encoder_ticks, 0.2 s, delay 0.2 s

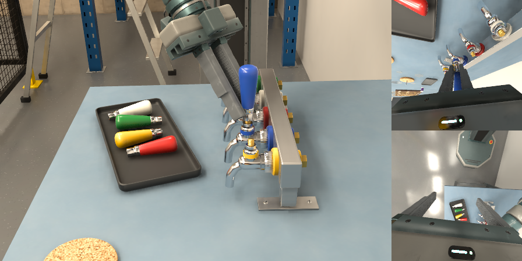R joints 119 45 -90 118 -63 98 -106, 479 -212 359, 0 0 -100, 0 100 0, 128. L joints 71 -9 -56 43 10 -98 86, 849 57 114, 42 49 -77, -76 65 0, 18. Torso joints 737. Camera 1564 72 471, -87 -11 -48, -11 99 -4
3398,2564,1025,3388,1335,3167,848,128,2858,1945,1406,2540,2158,929,3029,18,737

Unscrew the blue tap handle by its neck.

3397,2563,1024,3388,1335,3166,848,128,2817,2023,1394,2714,2182,937,2944,33,737
